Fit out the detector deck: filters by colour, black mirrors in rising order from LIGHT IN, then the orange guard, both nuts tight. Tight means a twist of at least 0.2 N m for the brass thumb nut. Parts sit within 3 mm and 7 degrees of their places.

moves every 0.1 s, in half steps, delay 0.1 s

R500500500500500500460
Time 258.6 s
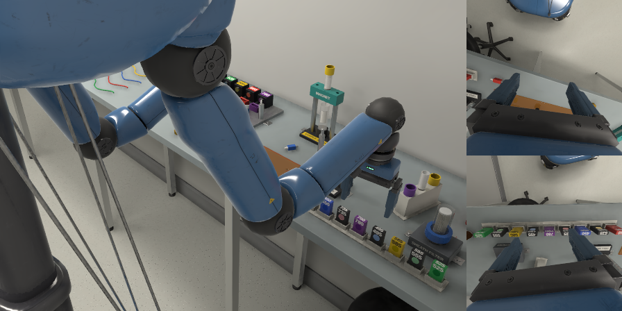C535 R575677462500600500420500560094e514640415 L480677526500600500420500560094e422642477

R506498494500508500460
R517496487500524500460
R530494476500542500500
R541494466500556500500
R546496460500564500460
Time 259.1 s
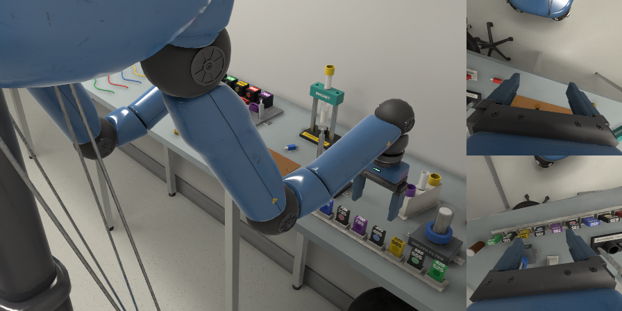C535 R581677457500600500441500581069e517639414 L480677527500600500420500560094e422642477

R548500461500566500463
R548504461500568500500
R546510460500568500500
R546514460499568497500
R549516459499568497500
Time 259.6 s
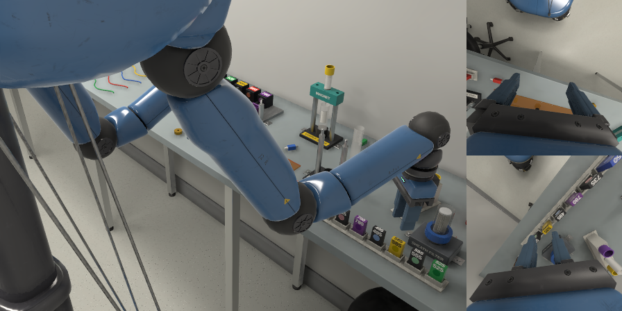C535 R593678447499600500495500600032e523637412 L480677527500600500420500560094e422642477

R549516459500568500500
R548514461500568500500
R545518461500566500500
R545522461501564498500
R535526472499548497500
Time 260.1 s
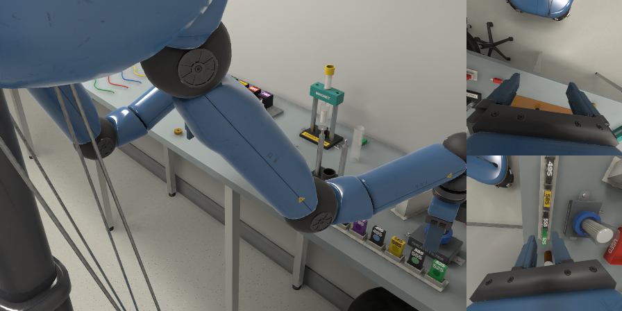C535 R607683436499600500557500582032e531633410 L480677527500600500420500560094e422642477

R519530483498528499500
R507524492500512500500
hold
hold
hold
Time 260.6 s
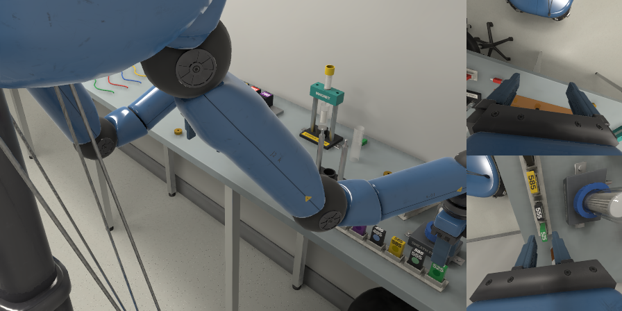C535 R611689433500600500572500570032e535631408 L480677527500600500420500560094e422642477

R500500500
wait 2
R500502500
R498516499
R499532497500502500500
R499538497
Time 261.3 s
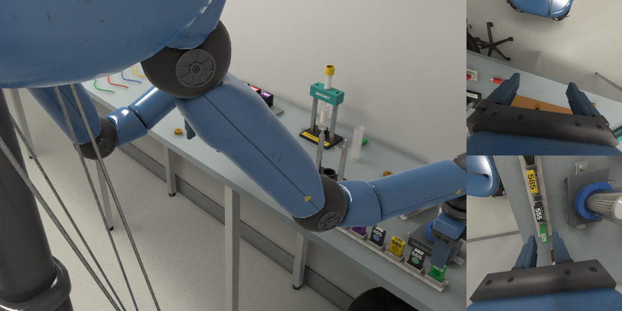C535 R611692433500600500572500570032e535631408 L480677527500600500420500560094e422642477

R501534498
R501520498
hold
hold
R498500499500500500468
R498500499
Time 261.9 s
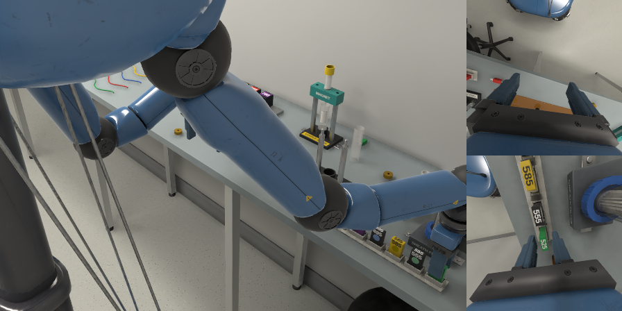C535 R611698432500600500572500569032e535631408 L480677527500600500420500560094e422642477

hold
hold
hold
hold
R500496500 L500498500501500498500
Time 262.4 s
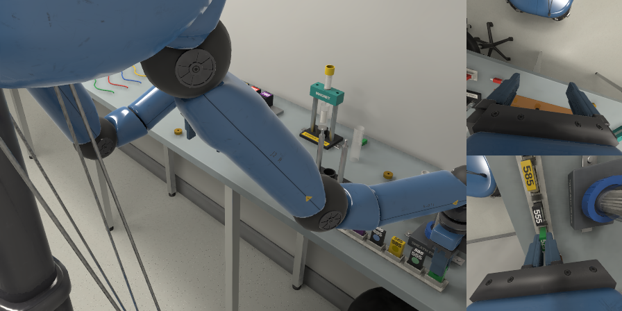C535 R611698432500600500572500569011e535631408 L480677527500600500420500560094e422642477

R499478502 L500488500506500494500
R496456502 L502478501510500487500
R483436513501504498500 L503476502511500485500
R467424529501508498500 L502480504512500486500
R445438547504512498500 L501488503
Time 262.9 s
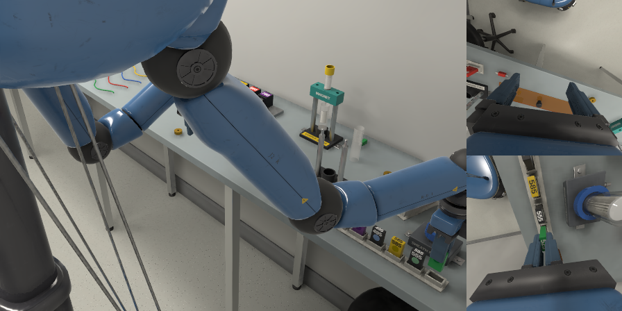C535 R608687434501600501574499568011e533632408 L481673527509599507420503560094e419644475

R433456561504516498500 L499496502502500497500
R426472568504518498500
R425480570506516497500 L500500500
R423482569506516497500
R422482568505518499500
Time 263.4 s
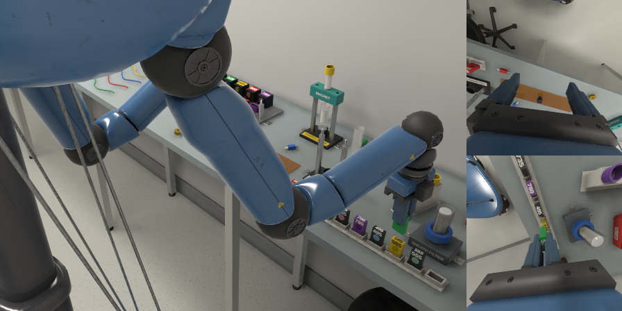C535 R587676454506600505584493554011e518639412 L481672527512599510420504560094e418644474

R424482567505516499500
R424482567506516497500
R426482568506516497500
R431482564508516498500
R445486551507512500500
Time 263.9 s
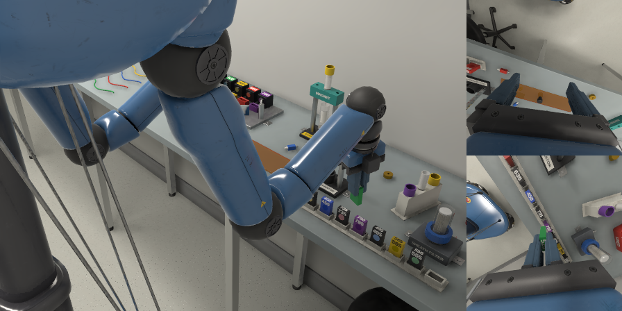C535 R566671472510599509591487540011e507642415 L481672527512599510420504560094e418644474

R462490534504508500500
R482496515
hold
R500500500
hold
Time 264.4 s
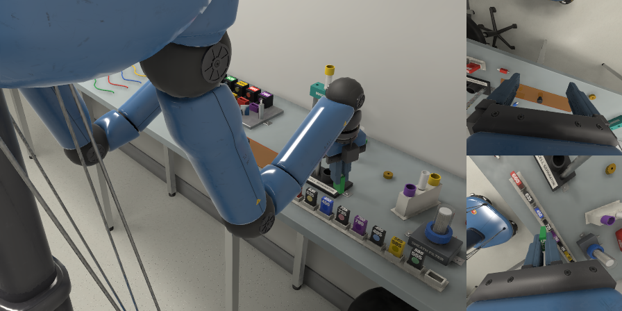C535 R561670476510599511592487536011e506642416 L481672527512599510420504560094e418644474

hold
B502502501
B505505503
B508509506
B512512508
B515516510
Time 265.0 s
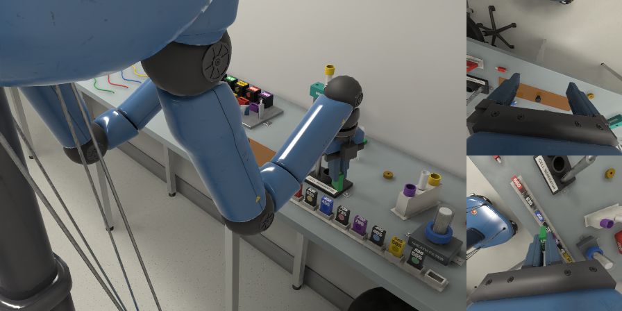C535 R560670481510599511592487537011e505642422 L479672531511599510419503559094e416644478

B518519512
B521522514
B524524515
B526527517
B527530519
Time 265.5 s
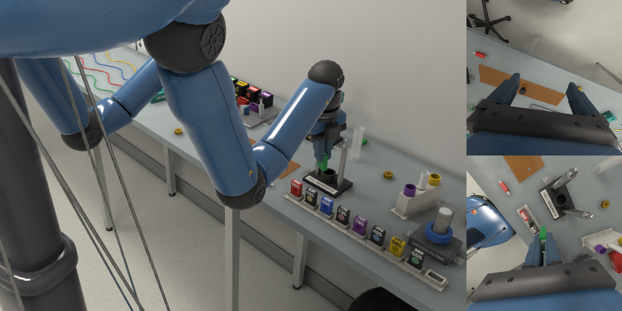C535 R553670505509599512590487542011e501642443 L470672550511599510416504555094e409644495

B529532520
B532534521
B533535522
B534537523
B535538524
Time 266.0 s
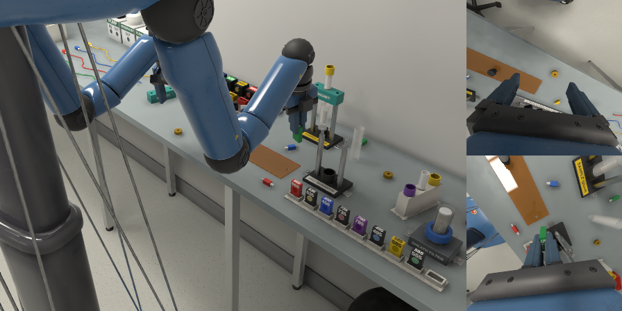C535 R540670539508599512586487549011e492642475 L453672578510599511412504548094e396644518

B536538524
B536538524
B535538524
B535538524
B534537524
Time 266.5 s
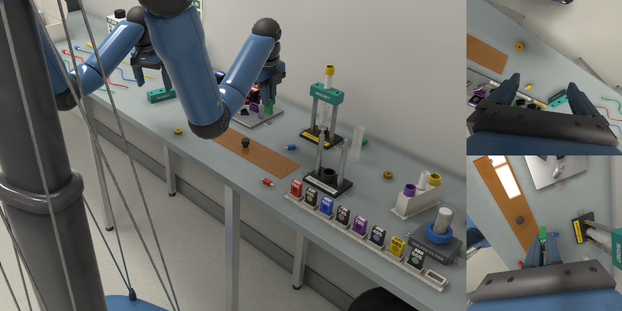C535 R523670574507599513582487556011e483642502 L433672605509599512408504540094e384644538

B533536523
B532534521
B531532520
B529530519
B526528518
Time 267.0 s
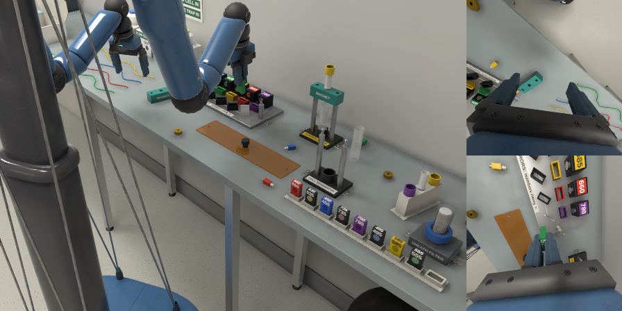C535 R501670611506599513576487564011e466642538 L409672633508599513405504531094e364644564

B524526516
B521523515
B519519513
B516516511
B513513508
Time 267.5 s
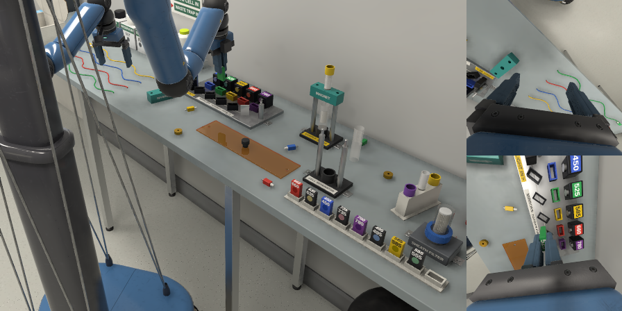C535 R486670633505599514572487568011e456642556 L392672649507599513403504526094e353644577

B509510506
B506506504
hold
hold
hold
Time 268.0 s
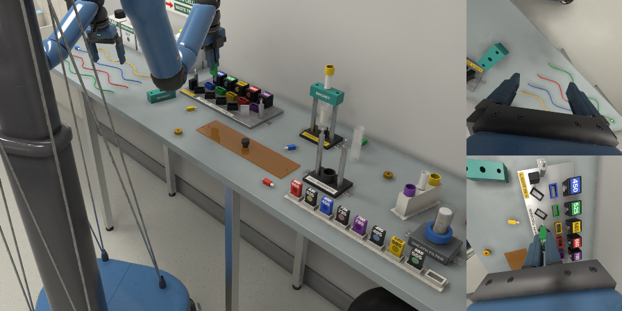C535 R481670639505599514571487569011e454642561 L387672654507599513403504524094e350644580

hold
hold
hold
R502510513497500501500
R507522527494500503500
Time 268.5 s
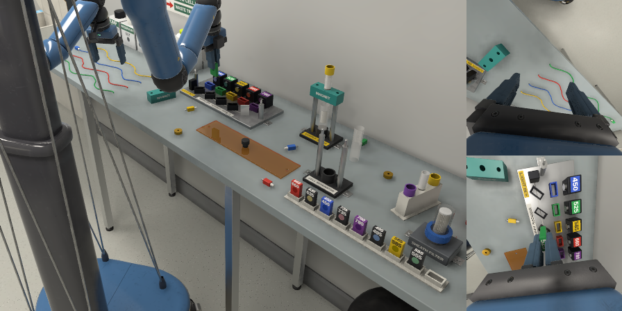C535 R482670638505599514571487569011e454642560 L388672654507599513403504524094e350644580

R515536543491500504500
R517546554488502505500
R517554558486502504500
R515556555488500505500
R510548535494500503500
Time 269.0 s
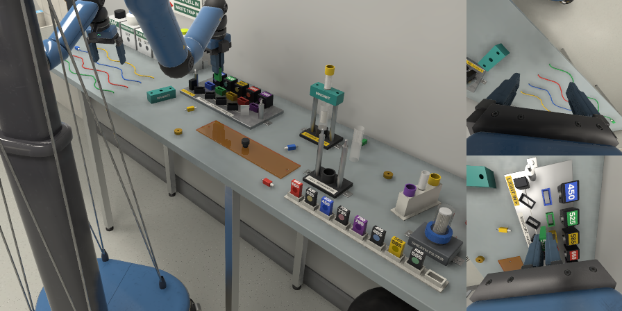C535 R485681650501600503572497569011e458636574 L388672654507599513403504524094e350644580

R504534514
R501518503500500500500
hold
hold
hold
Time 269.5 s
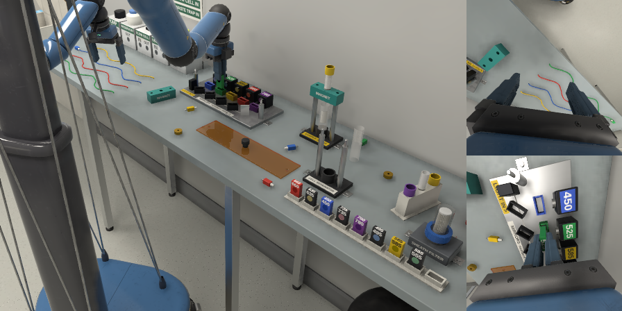C535 R486689655500600500572500570011e460631580 L388672654507599513403504524094e350644580

hold
R501504498
R502512497
R501518498
R501522498
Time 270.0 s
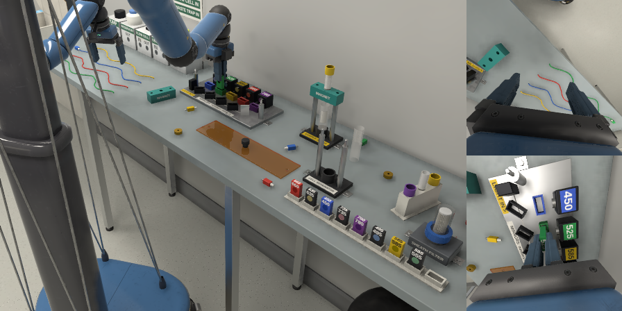C535 R487691655500600500572500570011e460632580 L388672654507599513403504524094e350644580

R500524500
R500528500
R499532497
R499530497
R499514497
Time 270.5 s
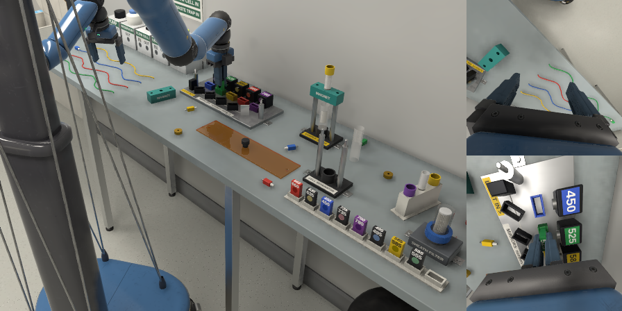C535 R487695655500600501572500570011e461631580 L387672653507599514403504524094e350644580

R501502498
R501500498
hold
R499498497
hold
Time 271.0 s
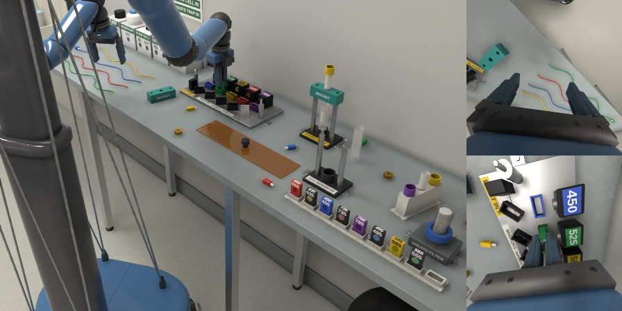C535 R487696655500600500572500570011e460631580 L388672654507599513403504524094e350644580

hold
R499498497498500499513
hold
R501498498500500500500
hold
